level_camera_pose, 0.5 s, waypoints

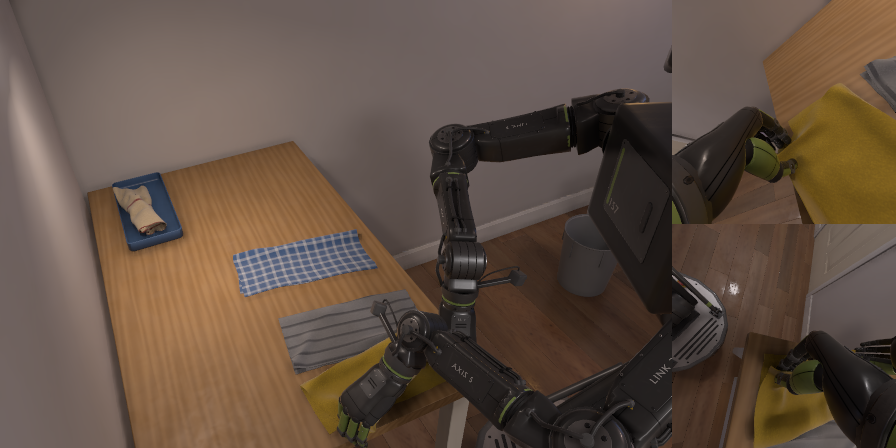R 197 861 706, -9 92 38, -1 38 -93, 0, tips 14 40 125, 19 53 126, 4 52 126, -13 47 121, -28 49 110. L 13 876 568, -2 100 0, 87 1 49, 24, tips 15 -24 125, 21 -62 126, 4 -63 125, -13 -62 122, -28 -66 110. Base. Camera 1672, -2 60 80, 100 4 0
R549715427491592538499538407000t500500500i500500500m500500500r500500500l500500500 L503719392498600500587501549024t500500500i500500500m500500500r500500500l500500500 B500500500

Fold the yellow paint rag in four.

R549715426491592538499538407000t503521492i500486495m501494497l500501500 L504720393500600501588500548003t500489499i500512499m500510500r500512500l500512500
